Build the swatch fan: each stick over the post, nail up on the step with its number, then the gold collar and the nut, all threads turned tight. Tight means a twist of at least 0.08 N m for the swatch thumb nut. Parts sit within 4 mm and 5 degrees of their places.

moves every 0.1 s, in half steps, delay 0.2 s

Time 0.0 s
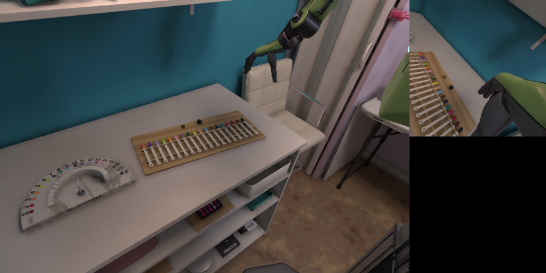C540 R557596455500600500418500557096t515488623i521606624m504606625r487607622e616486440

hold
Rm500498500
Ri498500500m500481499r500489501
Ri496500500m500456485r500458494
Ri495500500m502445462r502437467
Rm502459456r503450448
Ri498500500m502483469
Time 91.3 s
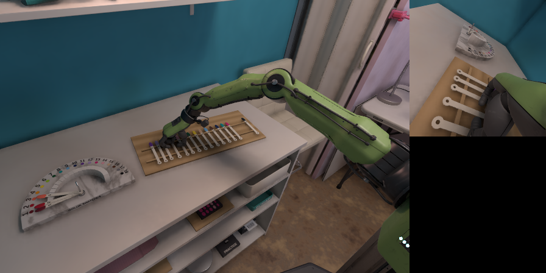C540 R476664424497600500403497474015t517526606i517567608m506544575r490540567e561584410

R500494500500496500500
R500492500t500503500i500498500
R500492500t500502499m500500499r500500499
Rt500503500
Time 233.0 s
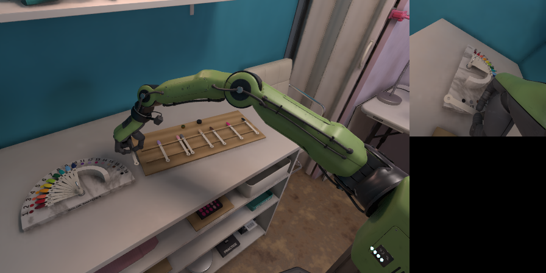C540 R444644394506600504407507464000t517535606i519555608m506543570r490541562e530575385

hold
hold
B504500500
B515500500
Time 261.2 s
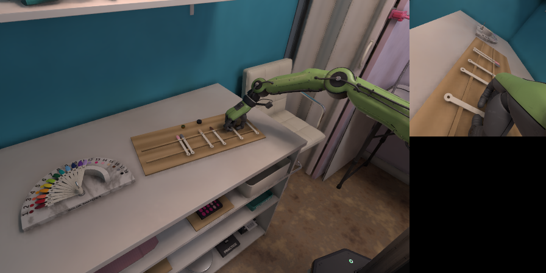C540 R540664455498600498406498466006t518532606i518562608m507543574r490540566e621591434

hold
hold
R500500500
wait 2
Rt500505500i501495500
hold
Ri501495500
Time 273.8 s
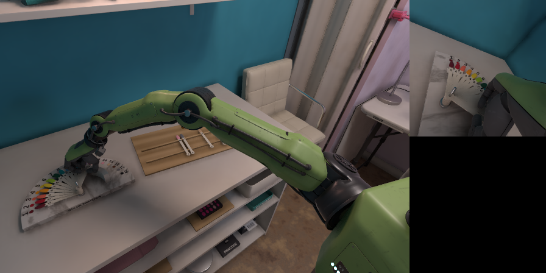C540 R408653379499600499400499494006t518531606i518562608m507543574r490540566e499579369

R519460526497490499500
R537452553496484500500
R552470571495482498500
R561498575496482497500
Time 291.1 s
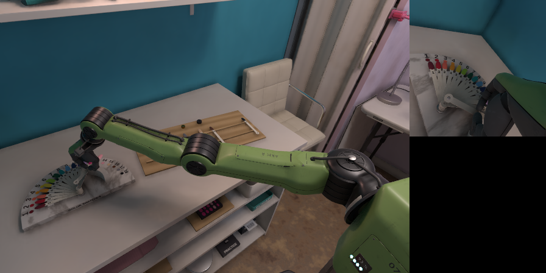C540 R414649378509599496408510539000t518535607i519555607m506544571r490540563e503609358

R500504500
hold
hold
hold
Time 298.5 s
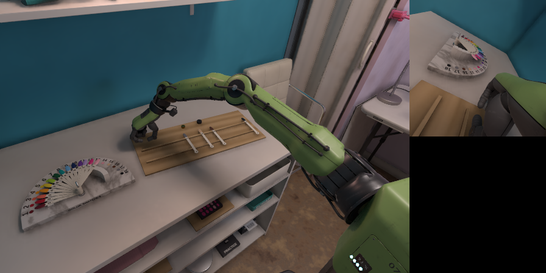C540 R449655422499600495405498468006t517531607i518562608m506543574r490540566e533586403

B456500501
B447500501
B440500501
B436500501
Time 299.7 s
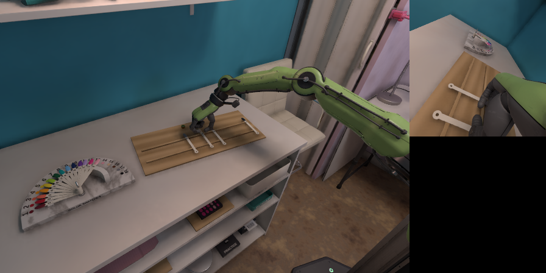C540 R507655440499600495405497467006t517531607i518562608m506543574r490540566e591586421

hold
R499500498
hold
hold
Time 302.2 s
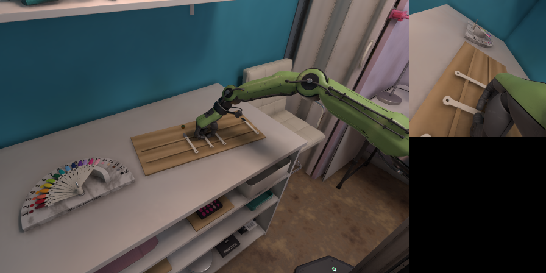C540 R508664440498600499404497474001t517534606i519556608m506543574r490540565e592588422

Rt500502500m500500498r500501498
hold
R500496500
R500490500500498500500
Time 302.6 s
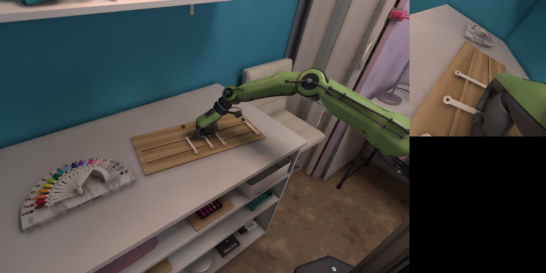C540 R508664440498600499404497474000t517535606i519556608m506544571r490541563e592588422

R500484500498496501500
R501478497497494499500i500498499
R500474500497494499500
R500470500497494499500t500502499
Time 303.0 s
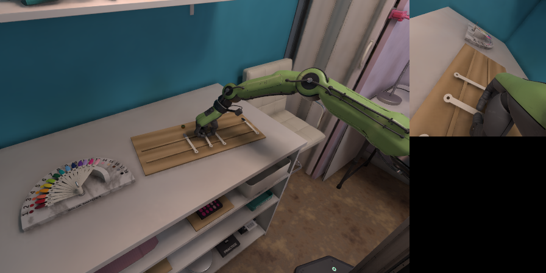C540 R508661440498600498404497471000t517535607i519555608m506544570r490541562e592587422

R499480498
hold
hold
hold
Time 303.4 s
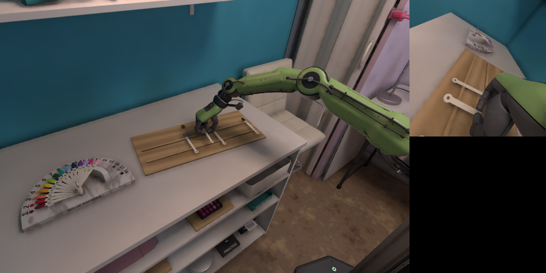C540 R508657440498600497405497468000t517535607i519555608m506543570r490541562e592586421

R492498511502506513500
R484496521504510527500
R483496524505514533500
R482496522503514534500
R482494518505516533500
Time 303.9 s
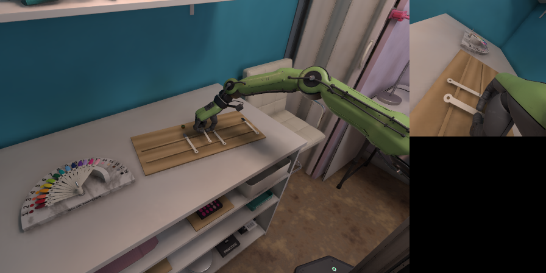C540 R506657442489599498405489472000t517535607i519555608m506543570r490541562e595587424

R485492514505516533500
R486490511507518532500
R487492511506518530500
R486490507506520530500
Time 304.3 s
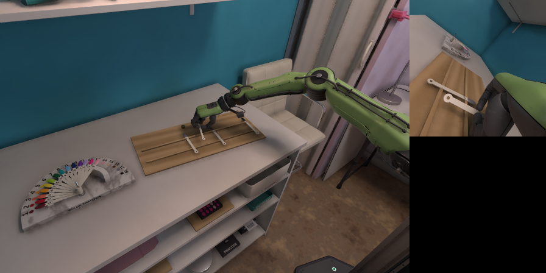C540 R500655447463593504408464483000t517535607i519555608m506543570r490541562e606593432

R487488504506522530500
R485486501507522528500
R482484500506524526500
R479480499505528524500
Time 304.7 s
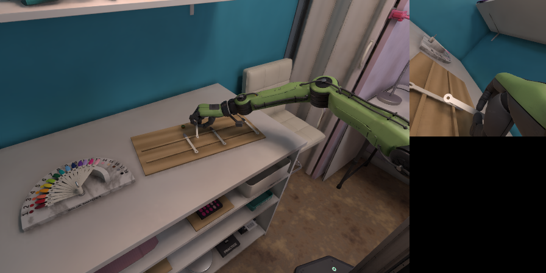C540 R497652449445582515417445495000t517535607i519555608m506543570r490541562e613605436

R477476498505530520500
R473474495505532515500
R468474493503534510500
R463476487496536502500
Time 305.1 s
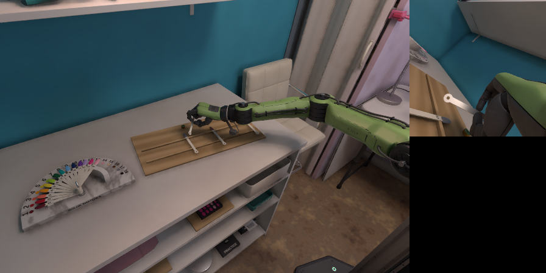C540 R492647449437572530427432509000t517535607i519555608m506543570r490541562e613624433

R459474484492534493500
R457474476489528486500
R461474470485522478500
R465480464483514475500
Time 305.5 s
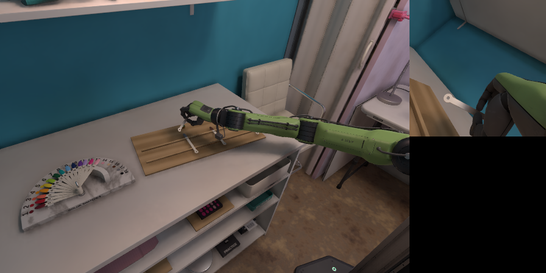C540 R485643446447574542431434529000t517535607i519555608m506543570r490541562e597639417

R471486458480508472500
R475490452480504472500
R479492448478500473500
R482498444478498473500
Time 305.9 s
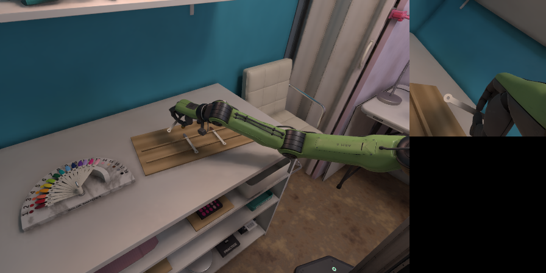C540 R478640438467588536423453544000t517535607i519555608m506543570r490541562e580635401

R487502442478494473500
R490504438478494473500
R496504436478492473500
R498506432478492473500
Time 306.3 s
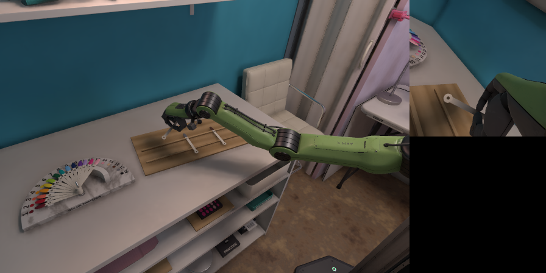C540 R475641427483596522416474547000t517535607i519555608m506543570r490541562e572627393

R502510430476492474500
R507510428478492473500
R513506430481490474500
R509502454488494484500
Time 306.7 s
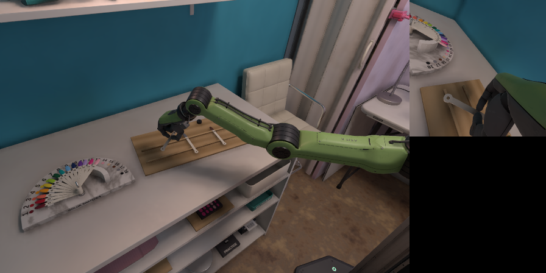C540 R476642412503600505410500544000t517535607i519555608m506543570r490541562e566616384

R503500483495498494500
hold
hold
hold
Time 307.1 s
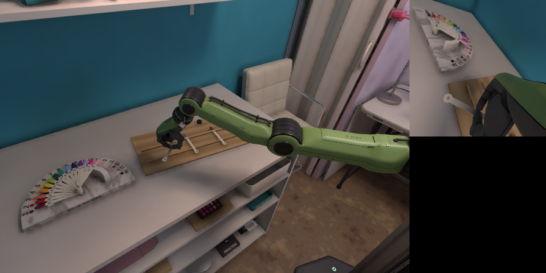C540 R478643401515599496409515539000t517535607i519555608m506543570r490541562e563608380

hold
B503500500
B512500500
B525500500
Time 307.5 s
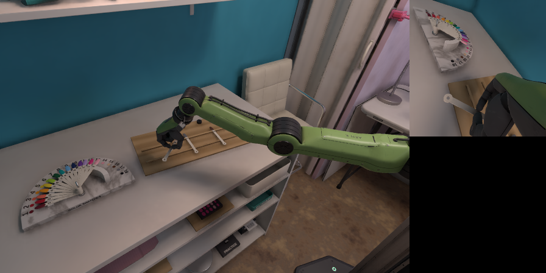C540 R478643401515599496409515539000t517535607i519555608m506543570r490541562e563608380

B537500500
B548500500
B556500499
B562500499
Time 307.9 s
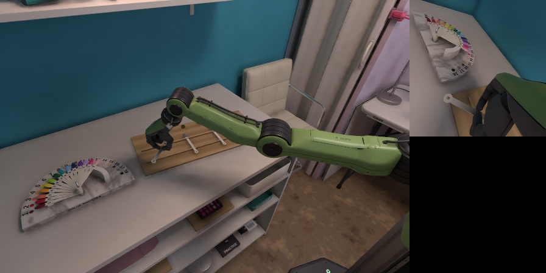C540 R464643397515599496409515539000t517535607i519555608m506543570r490541562e549608375

B565500499
B565500500
B562500500
B555500500
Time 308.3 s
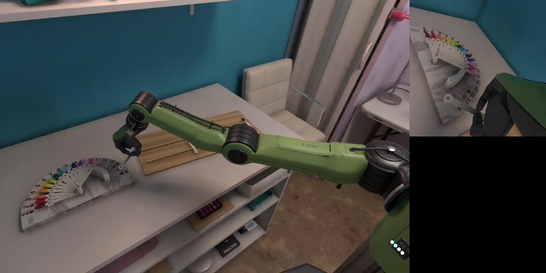C540 R442643390515599496409515539000t517535607i519555608m506543570r490541562e530608369

B547500499
B536500499
B525500500
B511500500
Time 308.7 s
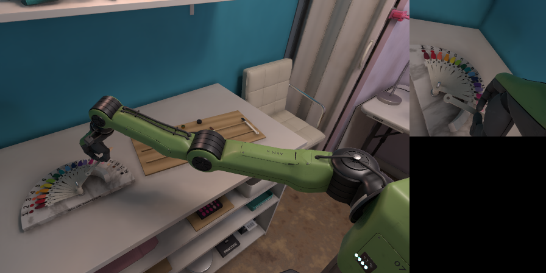C540 R419644383515599496410515540000t517535607i519555608m506543570r490541562e504608361

hold
hold
hold
hold
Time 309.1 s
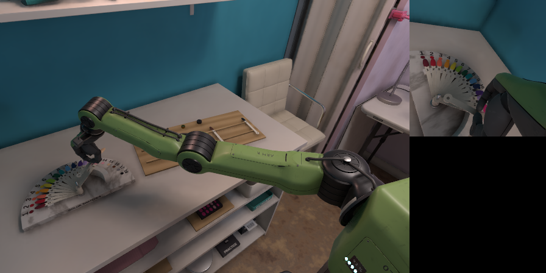C540 R417643382515599496409515540000t517535607i519555608m506543570r490541562e501608360

R490510485501500502500
R489514472500500504500
R489514477
R491510491
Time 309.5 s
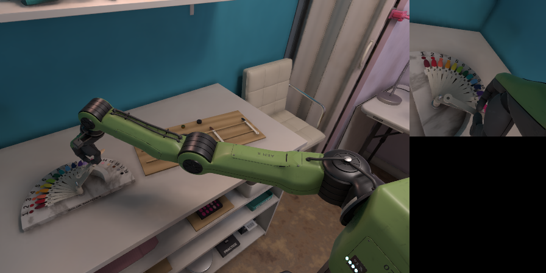C540 R415645379514599496409514540000t517535607i519555608m506543570r490541562e501610359

hold
hold
hold
hold
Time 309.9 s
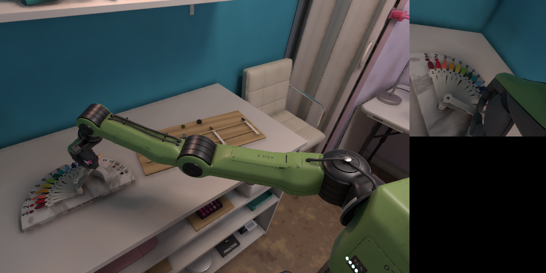C540 R414646378513599496409513540000t517535607i519555608m506543570r490541562e501610358

R500500500
R500502500
R497506499500498500500
R496508500
R496506500
R498506501
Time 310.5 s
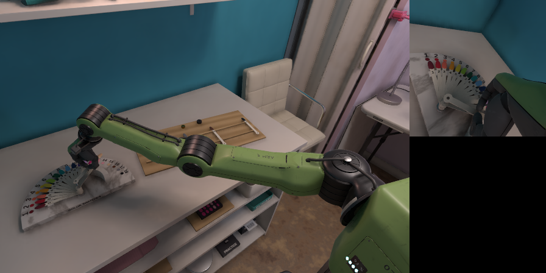C540 R414647378513599496409513539000t517535607i519555608m506543570r490541562e501609358

R500506500
R499506498
R499506498
R500506500
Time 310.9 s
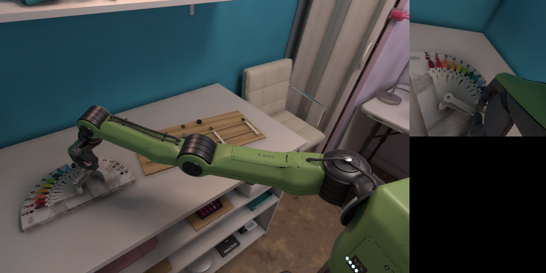C540 R414649378513599496409513539000t517535607i519555608m506543570r490541562e501609358

hold
hold
hold
hold
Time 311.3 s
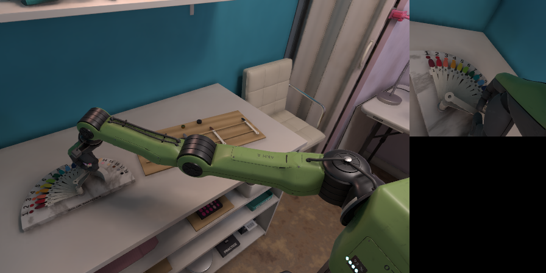C540 R414650378513599496409513539000t517535607i519555608m506543570r490541562e501609358

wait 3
R503500501
hold
R501500502500502500500
R501500502
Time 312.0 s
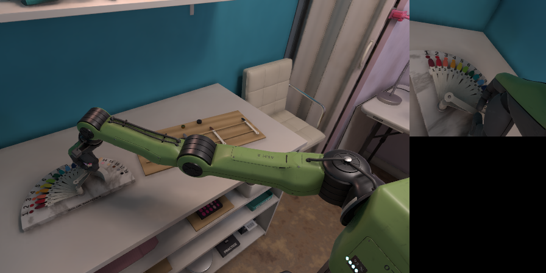C540 R414650379513599496409514539000t517535607i519555608m506543570r490541562e501610358

R503502501
R503504501
hold
R500502500
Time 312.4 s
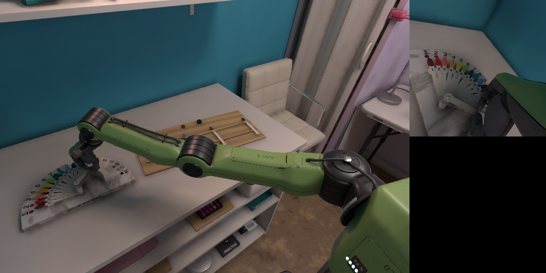C540 R414650379513599496409514540000t517535607i519555608m506543570r490541562e501610358

R500502500
hold
hold
hold
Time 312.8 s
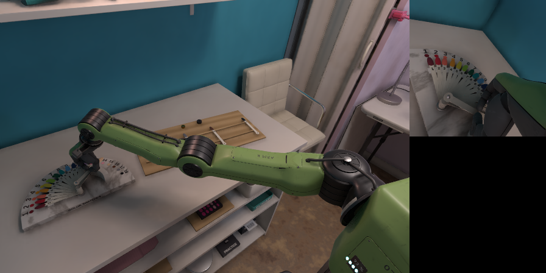C540 R414651379513599496409514540000t517535607i519555608m506543570r490541562e501610358

R502502499
R501506497501504502500
R501512497503510505500
R504514498503516507500
R504510498501512506500
hold
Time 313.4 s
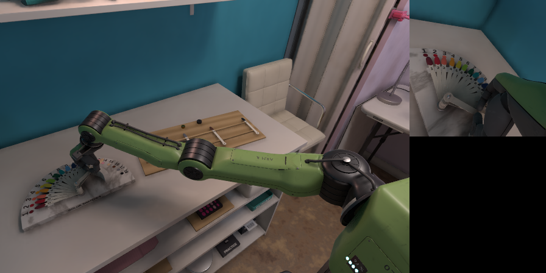C540 R414652379511599497411511544000t517535607i519555608m506543570r490541562e502618358

hold
Rt501502499i500499500
Rt500501500i500499500
Rt500499500i500501500
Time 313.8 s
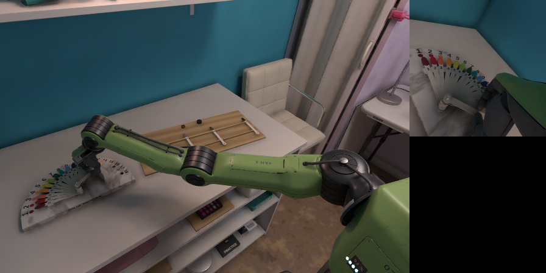C540 R414653379509600497413509548000t517535607i519555608m506543570r490541562e503619359

Rt500498500i500502500
Rt500496501i499504500
Rt500496500i499506500m500500501r500500501
Rt500499500m500500502r500499502
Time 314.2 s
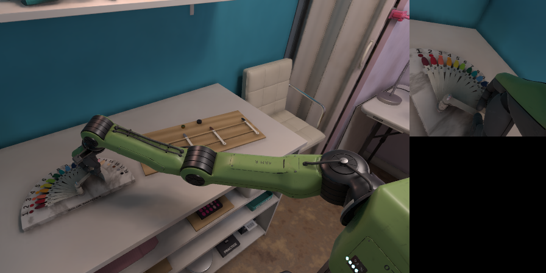C540 R414653379509600497413509548001t517534607i519556608m506543570r490541562e503619359

Rm500500502r500499503
Rm500500502
Ri500501500m500500502
R500498500r500500501
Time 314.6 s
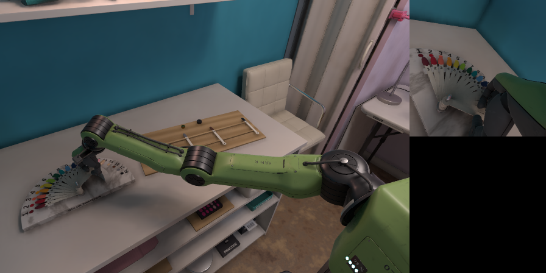C540 R414653378509600497413509548005t517532607i518562608m506543573r490540565e503619359

R500494500
R501488502
R501482502
R501476506502500504500
R497474539509502514500
